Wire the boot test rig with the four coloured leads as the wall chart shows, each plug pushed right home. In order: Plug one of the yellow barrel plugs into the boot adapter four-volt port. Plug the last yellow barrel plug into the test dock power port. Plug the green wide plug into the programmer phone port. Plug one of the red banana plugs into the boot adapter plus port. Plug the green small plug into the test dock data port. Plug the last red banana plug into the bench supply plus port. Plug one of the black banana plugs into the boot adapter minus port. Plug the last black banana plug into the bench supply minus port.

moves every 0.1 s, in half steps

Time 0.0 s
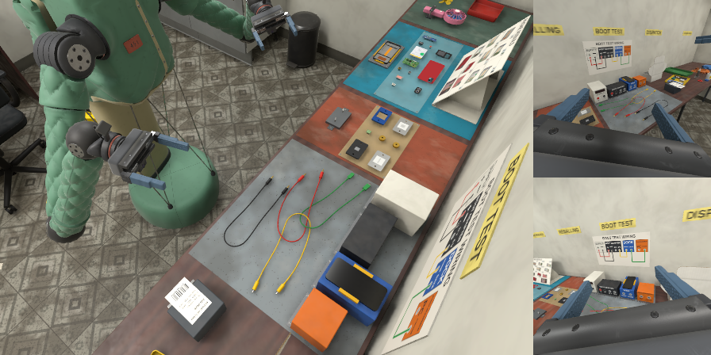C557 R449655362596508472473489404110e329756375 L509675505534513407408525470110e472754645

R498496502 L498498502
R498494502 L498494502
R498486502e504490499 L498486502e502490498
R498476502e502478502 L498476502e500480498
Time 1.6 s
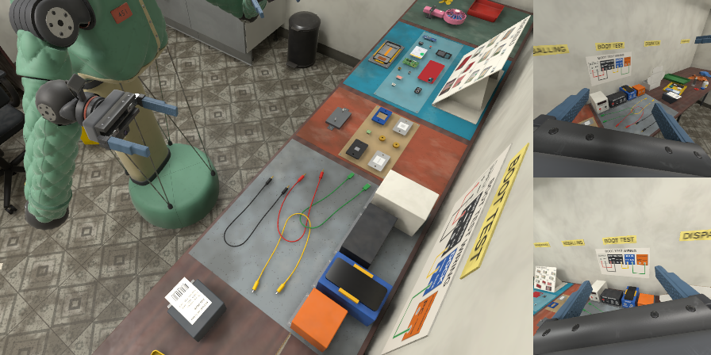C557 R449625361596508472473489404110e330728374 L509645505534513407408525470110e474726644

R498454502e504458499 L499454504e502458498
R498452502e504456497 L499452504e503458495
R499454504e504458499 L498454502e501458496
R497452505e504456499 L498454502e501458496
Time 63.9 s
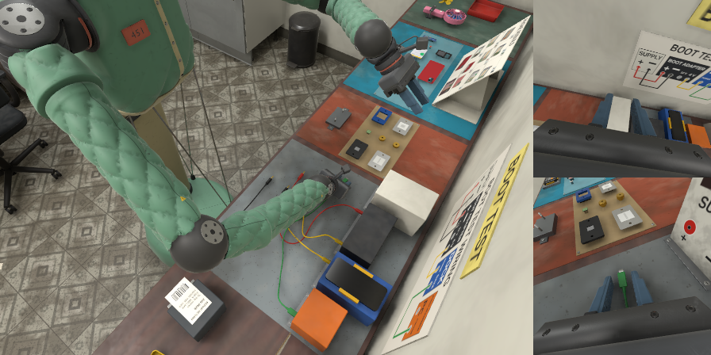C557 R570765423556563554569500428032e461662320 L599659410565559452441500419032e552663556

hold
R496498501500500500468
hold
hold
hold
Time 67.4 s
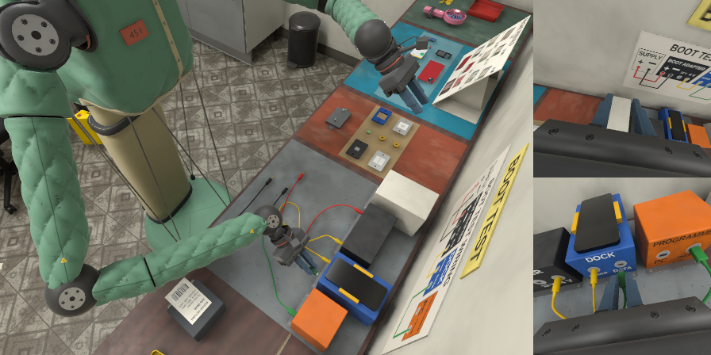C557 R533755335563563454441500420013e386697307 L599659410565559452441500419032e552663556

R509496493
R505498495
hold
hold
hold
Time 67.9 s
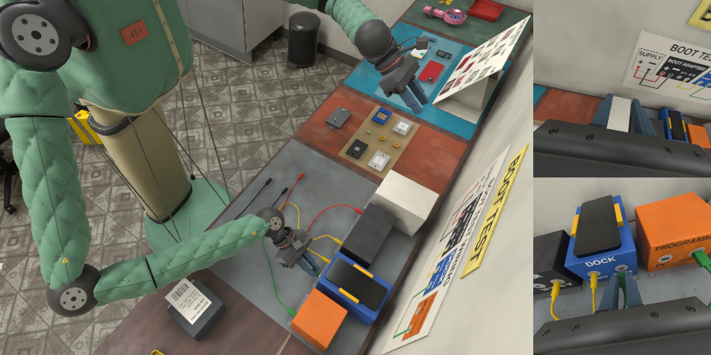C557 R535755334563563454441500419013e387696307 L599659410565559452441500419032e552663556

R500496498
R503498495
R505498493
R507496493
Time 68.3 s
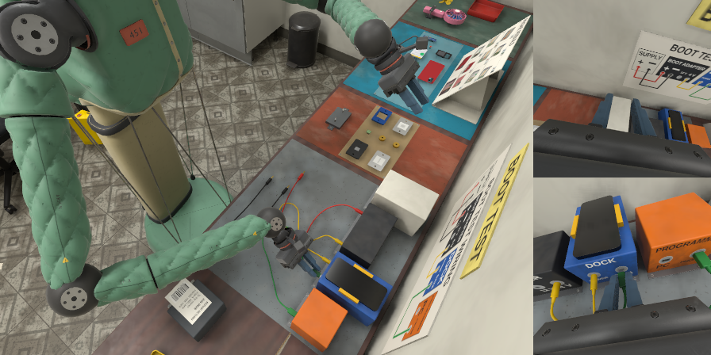C557 R535755333563563454441500419013e388696307 L599659410565559452441500419032e552663556

R509498491
R512498488
R514498486
R514498488
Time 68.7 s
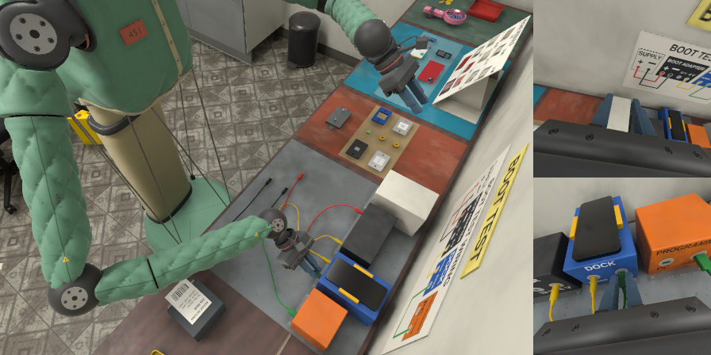C557 R536755332562564454441500420013e389696306 L599659410565559452441500419032e552663556

hold
hold
R505496495
R502496498
R498496500
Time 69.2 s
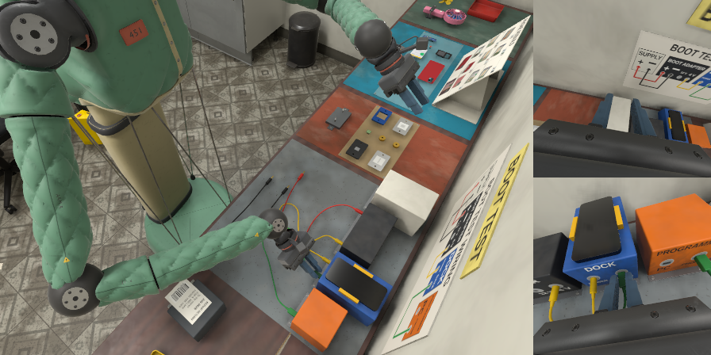C557 R536755332562563454440500420013e389696307 L599659410565559452441500419032e552663556

hold
R498496500
hold
hold
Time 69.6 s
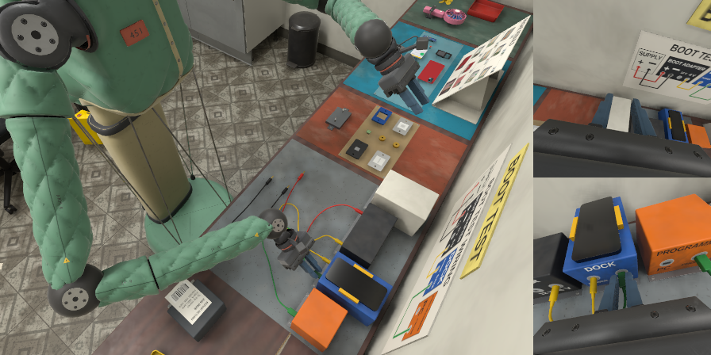C557 R536755332563563454441500420013e389696306 L599659410565559452441500419032e552663556

hold
R498496500500500500519
hold
hold
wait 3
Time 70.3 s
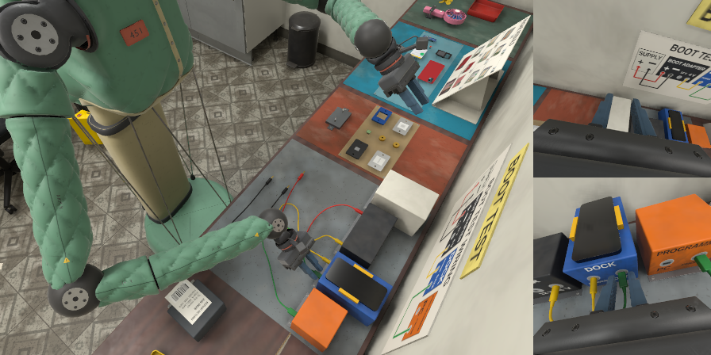C557 R536755332562563454441500420031e389696306 L599659410565559452441500419032e552663556

hold
hold
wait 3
R493486507
R489472520498498498500
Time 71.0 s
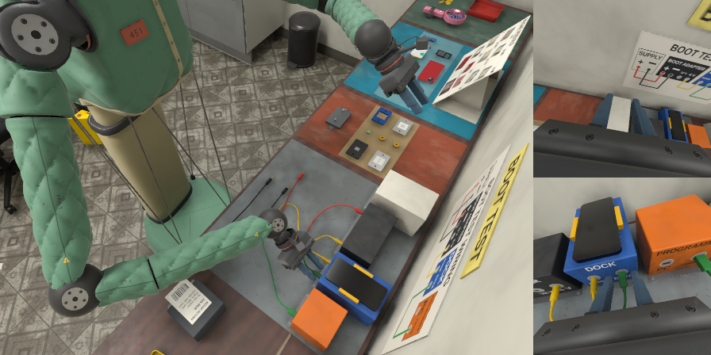C557 R536754333562563454441500420032e388696306 L599659410565559452441500419032e552663556

R485460549497486496500
R485454577497470496500
R490458595497454494500
R493470602495444493500
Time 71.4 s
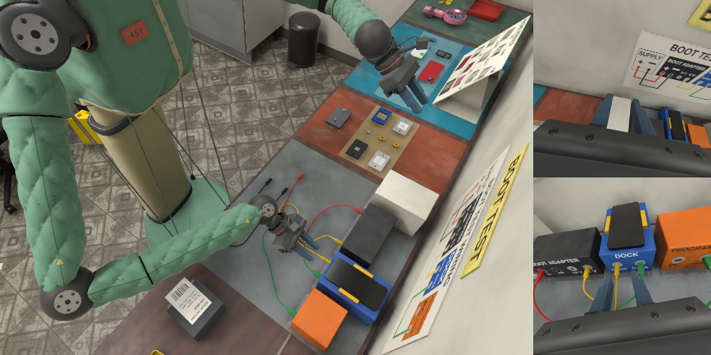C557 R534745348572560466458500409032e386693303 L599659410565559452441500419032e552663556

R494482608497438492500
R495486614499436492500
R496490618501436494500
R493494627501434496500
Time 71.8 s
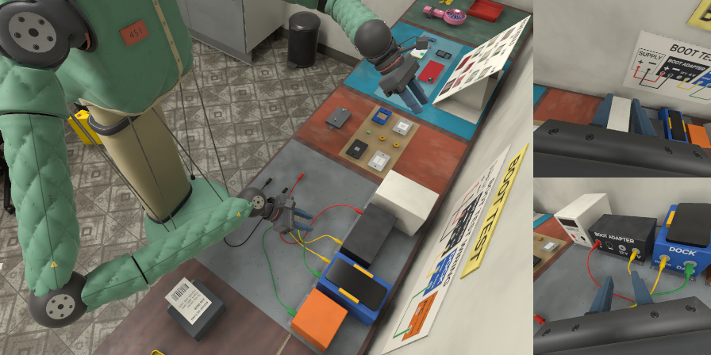C557 R533743372583556501502499400032e387687299 L599659410565559452441500419032e552663556

R494500630500434500500
R490504635500434502500e596444479
R490508623499440506500e609438485
R488512609497446509500e626422489
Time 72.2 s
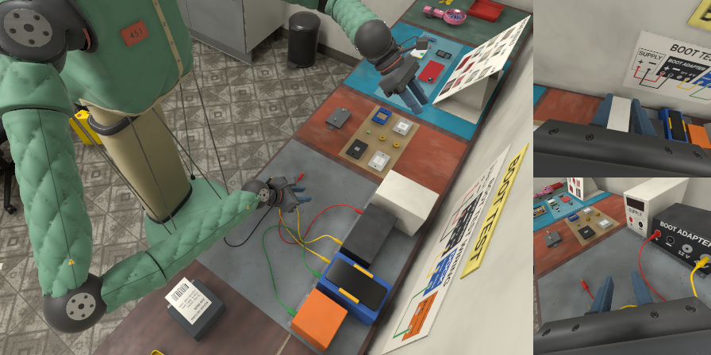C557 R531744399573557537546498411032e403677295 L599659410565559452441500419032e552663556

R488512597496450511500e645402494
R489516585494452511500
R489520573492454511500
R487524563490458512500
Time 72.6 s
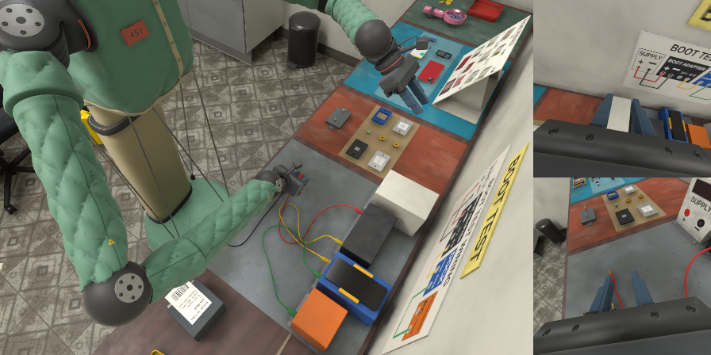C557 R529748418553563557574499432032e432658296 L599659410565559452441500419032e552663556

R489524546491466509500
R488522530495478505500
R490516514496488503500
hold
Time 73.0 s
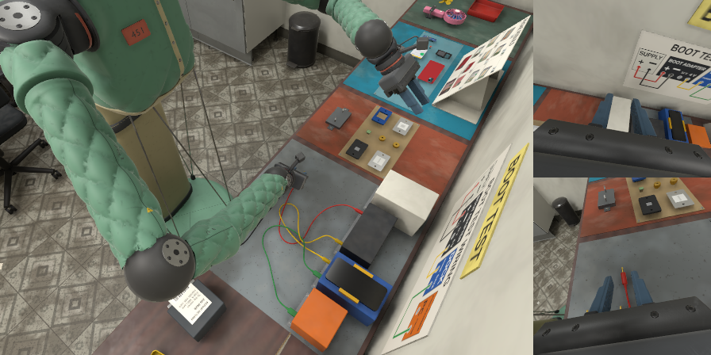C557 R527753425540568562584499446032e450644302 L599659410565559452441500419032e552663556

R498498500
hold
R498500500
hold
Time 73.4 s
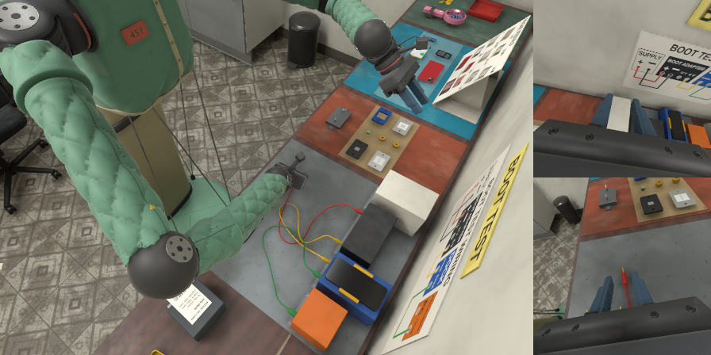C557 R527753425539568562585499447032e451643303 L599659410565559452441500419032e552663556

hold
hold
R496498499
hold
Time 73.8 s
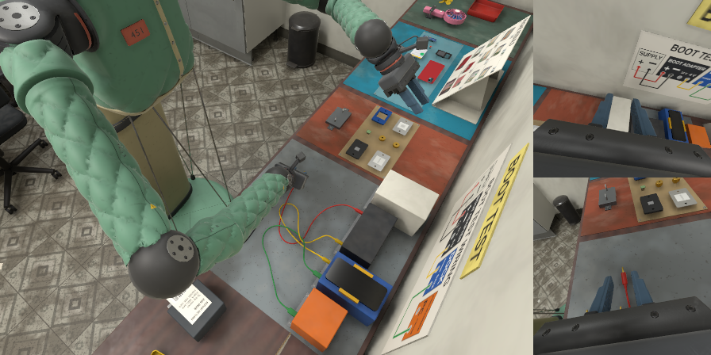C557 R528753425539568562585499447032e451643303 L599659410565559452441500419032e552663556

hold
hold
R501510508
R506522513500502500500
